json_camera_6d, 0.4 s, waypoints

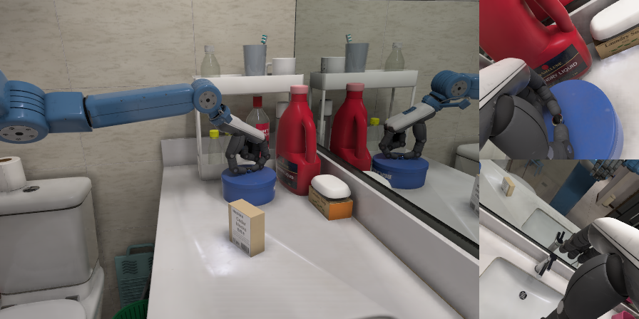R 54 -141 185, 2 95 32, 98 -8 17, 136, tips 21 -15 175, 30 148 177, 6 149 178, -18 150 173, -40 147 146. L 26 43 956, 1 95 32, -86 17 -48, 6, tips 25 -47 154, 26 -85 155, 9 -64 89, -14 -61 80, -31 -59 72. Camera 1226, -2 -94 -33
{"right": {"position": [0.054, -0.141, 0.185], "rotation": [-0.190, -0.316, 0.930, 0.982, -0.080, 0.173], "gripper": 0.136, "thumb": [0.021, -0.015, 0.175], "index": [0.030, 0.148, 0.177], "middle": [0.006, 0.149, 0.178], "ring": [-0.018, 0.150, 0.173], "little": [-0.040, 0.147, 0.146]}, "left": {"position": [0.026, 0.043, 0.956], "rotation": [0.507, 0.272, -0.818, -0.862, 0.173, -0.477], "gripper": 0.006, "thumb": [0.025, -0.047, 0.154], "index": [0.026, -0.085, 0.155], "middle": [0.009, -0.064, 0.089], "ring": [-0.014, -0.061, 0.080], "little": [-0.031, -0.059, 0.072]}}

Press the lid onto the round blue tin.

{"right": {"position": [0.054, -0.141, 0.185], "rotation": [-0.190, -0.316, 0.929, 0.982, -0.080, 0.173], "gripper": 0.136, "thumb": [0.021, -0.015, 0.175], "index": [0.030, 0.148, 0.177], "middle": [0.006, 0.149, 0.178], "ring": [-0.018, 0.150, 0.173], "little": [-0.040, 0.147, 0.146]}, "left": {"position": [0.026, 0.054, 0.959], "rotation": [0.508, 0.272, -0.817, -0.861, 0.180, -0.475], "gripper": 0.000, "thumb": [0.025, -0.053, 0.152], "index": [0.027, -0.079, 0.153], "middle": [0.009, -0.064, 0.089], "ring": [-0.015, -0.060, 0.079], "little": [-0.031, -0.059, 0.072]}}
